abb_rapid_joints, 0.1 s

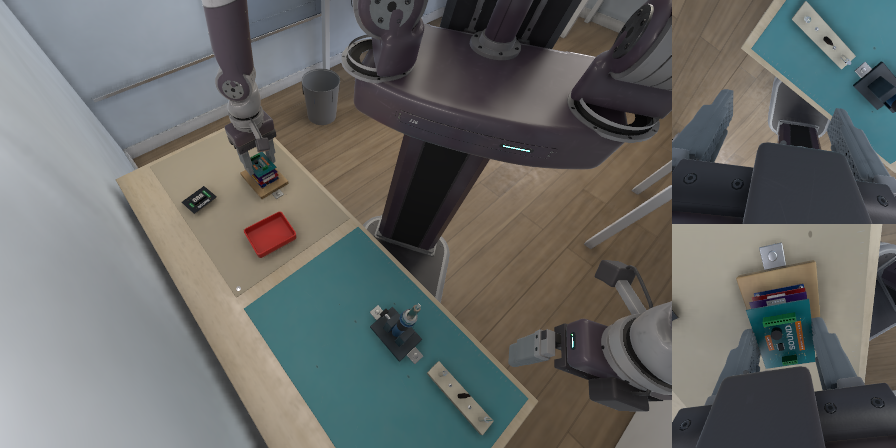R joints 69 11 79 83 1 7 51, 155 -430 68, 0 0 -100, -86 51 0, 52. L joints 0 34 15 107 0 24 0, 433 191 185, 0 0 -100, 0 -100 0, 94. Torso joints 793. Base. Camera 583 -78 634, -49 -17 -85, -35 94 2
T_ROB_R: MoveAbsJ [68.6,11.3,78.6,82.8,0.6,7.0,51.3], vmax, fine, tool0;
T_ROB_R: g_MoveTo 52.1;
T_ROB_L: MoveAbsJ [0.4,33.9,15.4,106.9,0.0,23.8,-0.4], vmax, fine, tool0;
T_ROB_L: g_MoveTo 94.0;
Set_torso [793.0];
Set_base [0.0,0.0,0.0];

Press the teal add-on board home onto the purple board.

T_ROB_R: MoveAbsJ [68.5,13.5,79.0,81.1,0.6,6.1,51.4], vmax, fine, tool0;
T_ROB_R: g_MoveTo 42.2;
T_ROB_L: MoveAbsJ [0.2,33.9,15.4,106.8,-0.1,23.9,-0.1], vmax, fine, tool0;
Set_base [-0.1,-0.2,0.0];
